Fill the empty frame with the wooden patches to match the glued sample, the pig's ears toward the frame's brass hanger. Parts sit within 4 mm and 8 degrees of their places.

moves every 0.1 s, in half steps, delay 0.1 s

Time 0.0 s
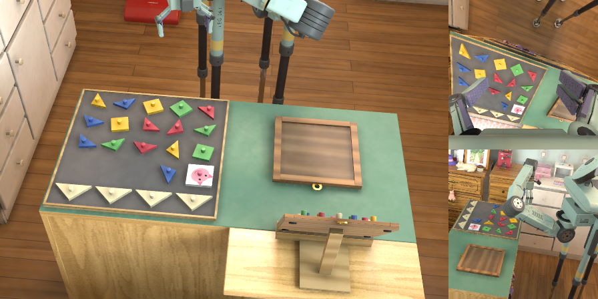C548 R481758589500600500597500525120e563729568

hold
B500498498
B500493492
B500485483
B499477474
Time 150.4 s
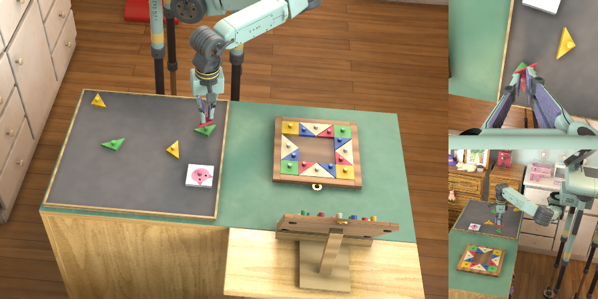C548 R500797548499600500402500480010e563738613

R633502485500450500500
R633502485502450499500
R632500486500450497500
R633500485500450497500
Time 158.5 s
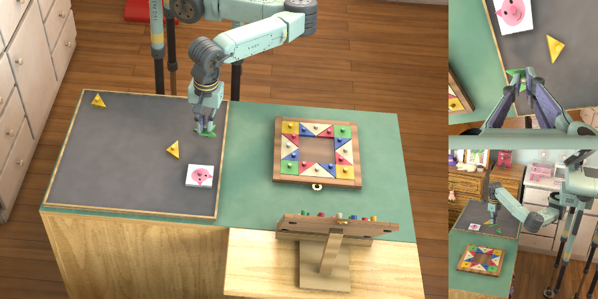C548 R499797538500600500405499531010e561751599

R629500507499574498500e532494580
R627500507502572499500e526500572
R627500507502574499500e521496568
R627502507500574500500e515496560
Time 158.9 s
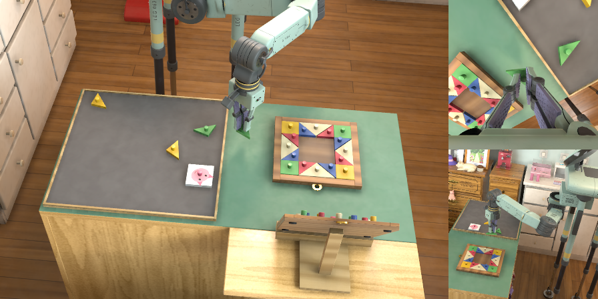C548 R526797540499600500434499575010e568751616

R627500507499574498500
R627500507499574498500e510508542
R623502505499572498500e504492534
R606504504500568497500e503494525
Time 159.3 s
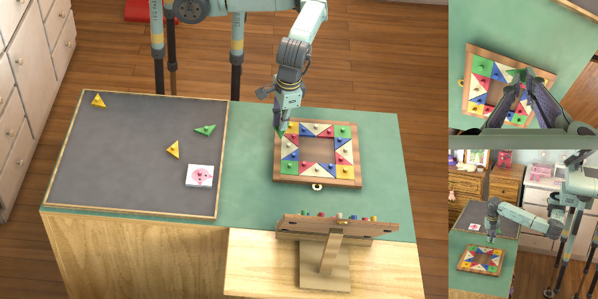C548 R553797541499600500480500598010e571752627

R578508504499558498500e504506512
R546516502499540498500
R520518501499520498500
R504518499
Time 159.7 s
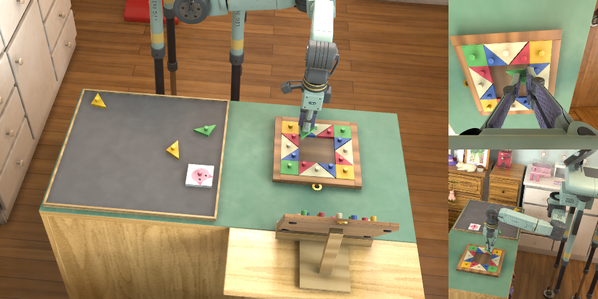C548 R567800542499600500516500599010e572752631

R500516500
R500510500
hold
hold
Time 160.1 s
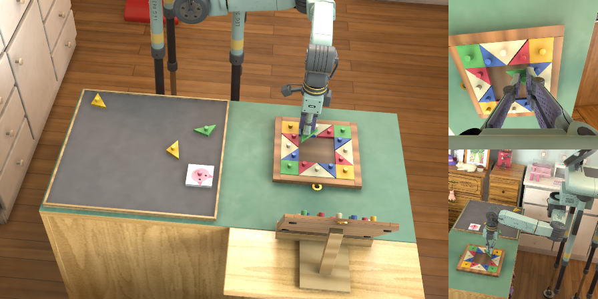C548 R567802542500600499517500599010e572754631

hold
R499514498500504500500
R499526498500506500500
R499530498
R500522500
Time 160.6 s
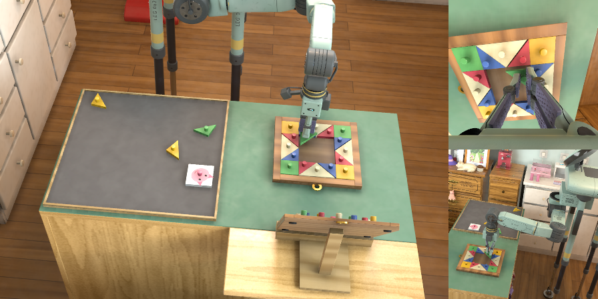C548 R567806542500600500520500598010e573755631

R498516501500500500500
R498510504
R496506505
R495502506
